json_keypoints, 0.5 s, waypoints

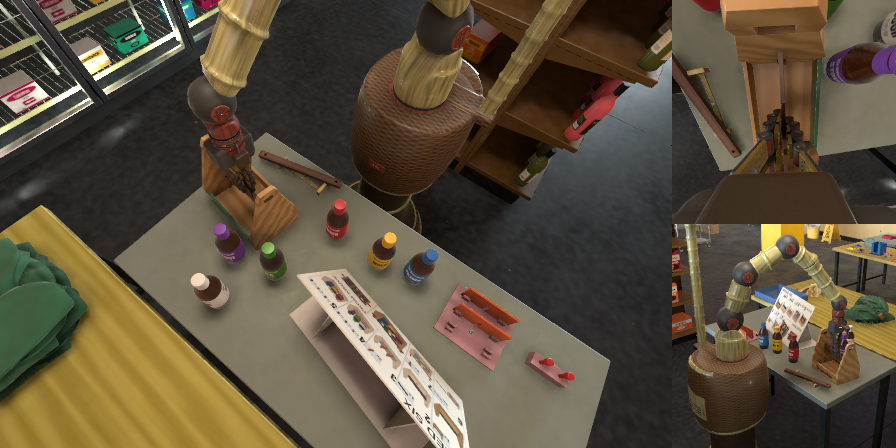R 560 -202 132, -1 0 -100, 99 -15 -1, 5. Base. Camera 795 222 812, -39 -22 -89, -60 79 6
{"arm": {"points": [560.8, -201.9, 252.3, 547.7, -200.3, 132.4, 572.1, -204.0, 132.2]}, "base": [0.0, 0.0, 0.000]}

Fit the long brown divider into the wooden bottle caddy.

{"arm": {"points": [560.8, -201.7, 232.9, 549.9, -200.5, 113.0, 569.7, -203.5, 112.9]}, "base": [0.0, -0.1, 0.000]}
